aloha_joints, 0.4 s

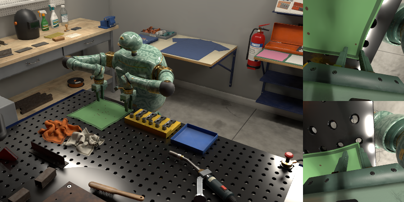R joints 112 36 -88 133 -120 110 -31, 387 -112 14, 0 1 -100, -100 -4 0, 32. L joints 119 42 -95 137 130 -103 39, 380 138 14, 0 0 -100, -100 -4 0, 32. Torso joints 168. Base. Camera 1752 1324 1026, -71 -52 -47, -59 80 1
[2.076, 0.727, -1.667, 2.386, 2.266, -1.791, 0.673, 0.29, 1.948, 0.635, -1.540, 2.329, -2.094, 1.919, -0.537, 0.29, 0.168, 0.000, 0.000, 0.000]

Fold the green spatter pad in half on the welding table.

[2.066, 0.726, -1.670, 2.385, 2.252, -1.789, 0.671, 0.22, 1.942, 0.634, -1.544, 2.328, -2.099, 1.916, -0.537, 0.24, 0.168, 0.000, 0.000, 0.000]
